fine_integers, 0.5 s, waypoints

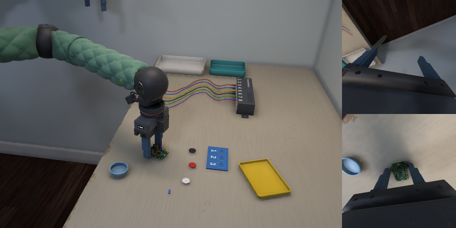R 643 -689 18, 0 0 -100, 96 27 0, 52. L 915 -50 280, 0 0 -100, 0 100 0, 110. Camera 162 -1219 569, 62 59 -52, 69 -72 1
64265,-68863,1763,-19029,-24988,-5,5195,91464,-4972,27955,20,-31406,-43,11000

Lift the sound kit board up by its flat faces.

64324,-68855,1323,-19026,-24980,-8,1195,91456,-4945,27969,21,-31416,-21,11000
